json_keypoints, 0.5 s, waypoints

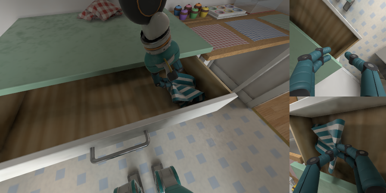R 368 -167 778, 0 -39 -92, 1 92 -39, 0, tips 0 -6 144, 12 6 144, -12 5 146. L 322 351 959, 14 -9 -99, -63 76 -16, 34, tips 0 26 146, 12 -25 146, -12 -25 146. Base. Head -17 57. Camera 175 -21 1030, 52 -16 -84, -29 -96 0
{"right": {"points": [367.3, -120.8, 888.7, 367.5, -176.7, 782.0, 367.6, -158.2, 774.2], "thumb": [0.0, -6.4, 144.1], "index": [11.5, 5.5, 144.5], "middle": [-11.5, 5.4, 145.8]}, "left": {"points": [305.2, 362.2, 1077.6, 305.1, 371.6, 954.9, 339.3, 330.4, 963.7], "thumb": [0.0, 26.4, 145.7], "index": [11.5, -25.0, 146.2], "middle": [-11.5, -25.1, 146.4]}, "base": [0.0, 0.0, 0.000], "head": [-0.299, 0.998]}

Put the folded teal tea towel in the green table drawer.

{"right": {"points": [366.9, -46.2, 823.9, 367.5, -120.3, 728.9, 367.5, -103.6, 718.0], "thumb": [0.0, 11.8, 133.6], "index": [11.5, -5.8, 139.1], "middle": [-11.5, -10.5, 137.8]}, "left": {"points": [305.1, 362.4, 1077.5, 305.0, 371.7, 954.8, 339.3, 330.4, 963.7], "index": [11.5, -25.7, 146.3], "middle": [-11.5, -25.0, 146.5]}, "base": [0.1, 0.0, 0.000]}
